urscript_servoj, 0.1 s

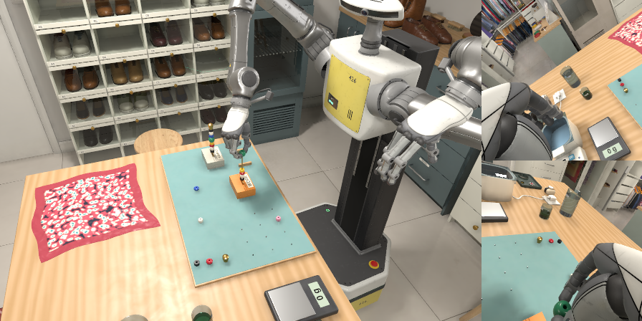R joints 133 36 -137 116 15 -7 145, 553 81 159, -12 17 -98, 83 56 0, 6, tips 17 35 122, 18 67 124, 7 48 70, -11 46 62. L joints -24 97 74 112 103 -99 26, 398 546 416, 0 0 -100, -100 0 0, 104, tips 9 10 133, 25 -112 135, 6 -113 135, -11 -113 131. Torso joints 686. Base. Camera 933 949 888, -31 -72 -62, -92 40 -1
servoj([2.3149, 0.6224, -2.3936, 2.0261, 0.2694, -0.1306, 2.5350]) # right
rq_move(239) # right
set_thumb([0.017, 0.035, 0.122]) # right
set_index([0.018, 0.067, 0.124]) # right
set_middle([0.007, 0.048, 0.070]) # right
set_ring([-0.011, 0.046, 0.062]) # right
servoj([-0.4202, 1.6978, 1.2924, 1.9567, 1.8052, -1.7255, 0.4516]) # left
rq_move(0) # left
set_thumb([0.009, 0.010, 0.133]) # left
set_index([0.025, -0.112, 0.135]) # left
set_middle([0.006, -0.113, 0.135]) # left
set_ring([-0.011, -0.113, 0.131]) # left
set_torso([0.686])
set_base([0.000, 0.000, 0.0000])

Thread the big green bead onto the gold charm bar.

servoj([2.2772, 0.6193, -2.3829, 2.0255, 0.2568, -0.1591, 2.5275]) # right
rq_move(255) # right
set_thumb([0.017, 0.040, 0.121]) # right
set_index([0.019, 0.062, 0.122]) # right
set_middle([0.007, 0.047, 0.070]) # right
servoj([-0.4207, 1.6995, 1.2912, 1.9558, 1.8052, -1.7241, 0.4518]) # left
set_base([0.000, 0.000, 0.0002])
